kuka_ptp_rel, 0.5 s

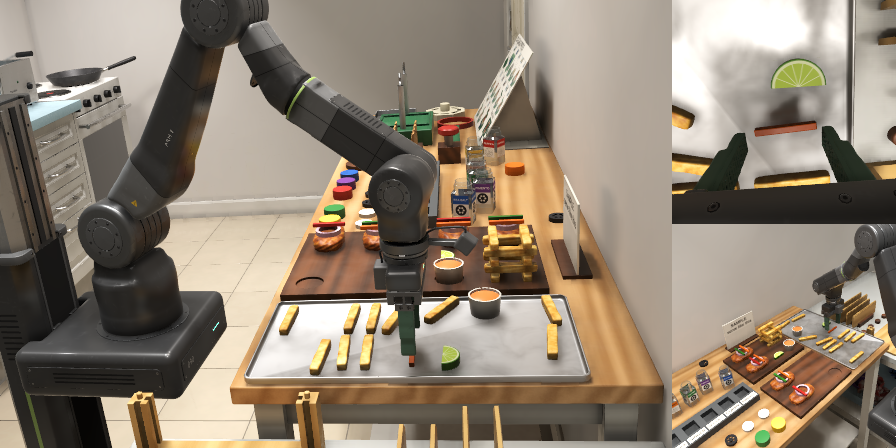R joints 10 43 82 0 56 -11, 566 -156 41, 0 0 -100, 2 -100 0, 70. Torso joints 441. Base. Camera 698 -1141 580, -21 92 -34, 98 19 -9

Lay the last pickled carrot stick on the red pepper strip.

PTP_REL {A1 0.08, A2 0.47, A3 -0.02, A4 -0.15, A5 -0.43, A6 -1.73}
